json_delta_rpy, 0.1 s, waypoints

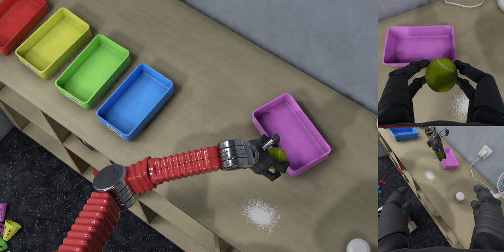R 450 -203 315, 60 48 -65, 76 -60 25, 126, tips 18 -74 147, 18 74 147, -18 74 147, -18 -74 147. L 749 73 119, 53 -24 -81, -44 -90 -2, 46, tips 18 32 146, 18 -30 146, -18 -31 146, -18 32 146. Camera 143 -227 1755, 30 31 -90, 60 -79 -7

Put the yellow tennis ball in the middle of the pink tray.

{"right": {"position": {"x": -0.6, "y": 0.0, "z": 0.2}, "rotation": {"roll": 0.0, "pitch": -0.1, "yaw": 0.0}}, "left": {"position": {"x": 50.5, "y": 8.0, "z": 9.7}, "rotation": {"roll": -0.3, "pitch": -0.8, "yaw": 0.2}, "grip": 0.25, "thumb": {"thumb_x": 0.0, "thumb_y": -1.8, "thumb_z": -1.0}, "index": {"index_x": 0.0, "index_y": 4.0, "index_z": -0.7}, "middle": {"middle_x": 0.0, "middle_y": 5.0, "middle_z": -0.9}, "ring": {"ring_x": 0.0, "ring_y": -5.2, "ring_z": -0.9}}}
